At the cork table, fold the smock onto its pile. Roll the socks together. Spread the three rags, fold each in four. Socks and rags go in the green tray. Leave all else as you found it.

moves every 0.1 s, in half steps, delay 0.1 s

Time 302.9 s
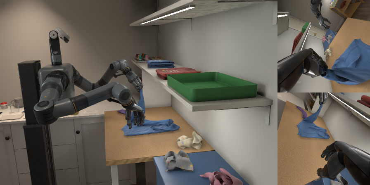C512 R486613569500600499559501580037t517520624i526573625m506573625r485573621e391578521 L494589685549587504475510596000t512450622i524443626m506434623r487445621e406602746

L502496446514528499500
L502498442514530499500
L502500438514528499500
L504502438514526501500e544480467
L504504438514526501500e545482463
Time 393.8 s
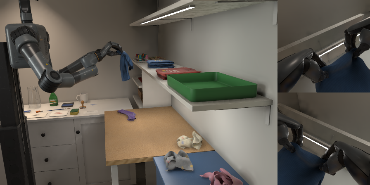C512 R468521660587527541524404512003t516534624i524553626m506553626r487548622e389548556 L465519690594527477474596507006t517468624i524444626m506446627r487450622e334567710

R499476544505498492500 L499476548499500492500
R497474546503498490500 L499476548497498492500
R497474546503500490500 L499476546497498490500
R499476544505500492500 L499476546499500490500
R499476544505500492500 L499476546499500490500
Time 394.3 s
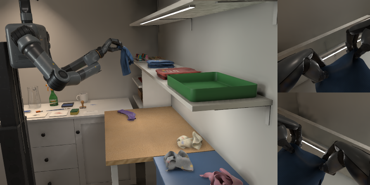C512 R468514673589518542516402508003t516534624i524553626m506553626r487548622e394549568 L465512703596518477482598504006t517467624i524444626m506446627r487450622e334564720

R499476546505500492500 L501476548499500490500
R499476546505500490500 L501478548499500492500
R499476546505500490500 L499476546497500492500
R497476544503498492500 L499476546497498490500
R497474544503498492500 L499474546499498490500
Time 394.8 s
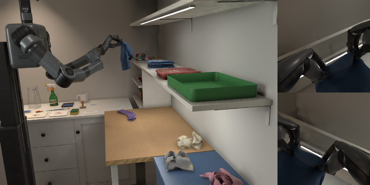C512 R468507686590509543508400504003t516534624i524553626m506553626r487548622e400547581 L465506716597510476490600503006t517467624i524444626m506446627r487450622e335560730

R499476544505500490500 L501474546499500492500
R499476544505500490500 L501476546499500492500
R499476544505500492500 L499478546499500490500
R499478540502500494500 L499480540497500492500
R498482534502500494500 L500482534498500494500
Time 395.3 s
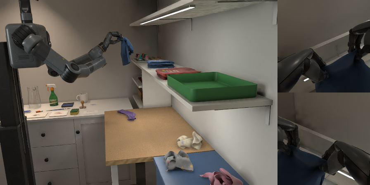C512 R468500698590500543501400500003t516534624i524553626m506553626r487548622e404543593 L465499729597501476499600501006t517467624i524444626m506446627r487450622e337555737

R498486524502500494500 L498486524498500494500
R499490516 L499490518
R499494508500498498500 L499492508500498496500
L500496502
L500500500500500500500
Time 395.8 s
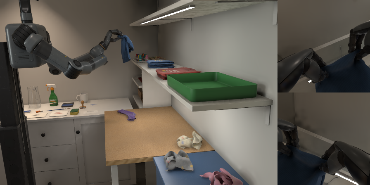C512 R468497705590497543497400498003t516534624i524553626m506553626r487548622e405540600 L465495735597496476504600500006t517467624i524444626m506446627r487450622e338553740

hold
hold
hold
hold
hold
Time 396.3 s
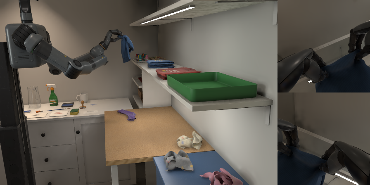C512 R468497705590496543497400498003t516534624i524553626m506553626r487548622e406540599 L465495735597496476503600499006t517467624i524444626m506446627r487450622e338553740

hold
hold
hold
hold
hold
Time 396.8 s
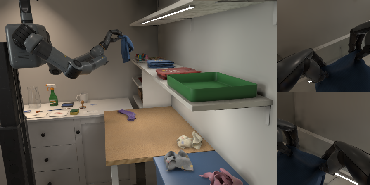C512 R468497705590496543497400498003t516534624i524553626m506553626r487548622e406540599 L465495735597497476503600499006t517467624i524444626m506446627r487450622e338553740

hold
hold
hold
hold
hold
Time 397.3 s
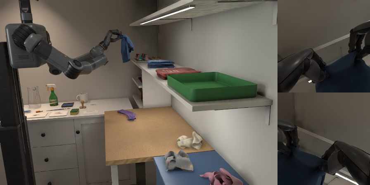C512 R468497705590496543497400498003t516534624i524553626m506553626r487548622e406540599 L465495735597497476503600499006t517467624i524444626m506446627r487450622e338553740

hold
hold
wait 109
R498498500502500498500 L498498500500500498500
R496496502502500496500 L498496502498500496500
R494494504502500494500 L496494504498500494500
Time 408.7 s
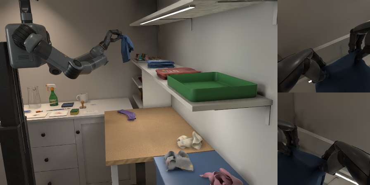C512 R468497705590496543497400498003t516534624i524553626m506553626r487548622e406540600 L465495735597496476504600499006t517467624i524444626m506446627r487450622e338553740

R494492506503500492500 L494492506499500492500
R493490508505502490500 L491490507499500490500
R493490508505500490500 L491488507497500488500
R491490507505500490500 L493490508497500490500e502500500
R494492506505500492500 L496492506499500492500
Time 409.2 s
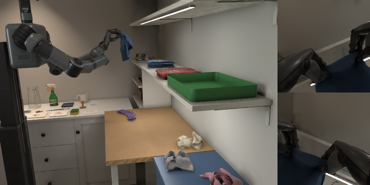C512 R466495707590489542490401495003t516534624i524553626m506553626r487548622e407538602 L463493737597489477511599498006t517467624i524444627m506446627r487450622e339554739

R496492504502500494500 L496494504498500494500
R498494502502500496500 L496496504498500496500
R498498500
R498500500500500498500
hold
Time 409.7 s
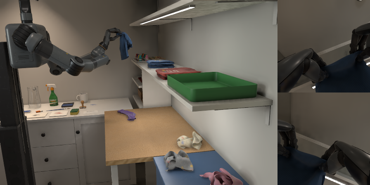C512 R465493708589483542485402492003t516534624i524553626m506553626r487548622e407536604 L462491739596483477517598496006t516467624i524444626m506446627r487450622e339553739

hold
hold
hold
B501500500
B503500500
